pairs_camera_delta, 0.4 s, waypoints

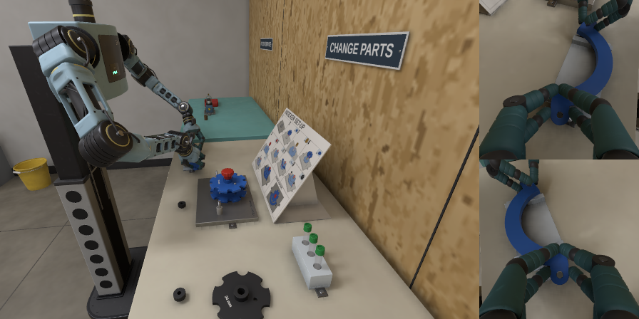R -191 16 1091, 16 38 91, 97 9 -21, 0, tips 19 -6 130, 19 7 130, -19 20 131, -19 -19 131. L -215 -61 1250, 32 92 -21, -89 21 -41, 0, tips 19 6 130, 19 -7 130, -19 -18 131, -19 20 131. Base. Camera 1378, -1 -90 -44

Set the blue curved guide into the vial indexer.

R: position x=+0 y=-20 z=-10 grip=+1 thumb thumb_x=+0 thumb_y=+2 thumb_z=-1 index index_x=+0 index_y=-3 index_z=-1 middle middle_x=+0 middle_y=-5 middle_z=-2 ring ring_x=+0 ring_y=+5 ring_z=-2 | L: position x=-1 y=-20 z=-10 thumb thumb_x=+0 thumb_y=-2 thumb_z=-1 index index_x=+0 index_y=+3 index_z=-2 middle middle_x=+0 middle_y=+5 middle_z=-2 ring ring_x=+0 ring_y=-5 ring_z=-2 | base forward=+0 left=+0 turn_left=+0.0
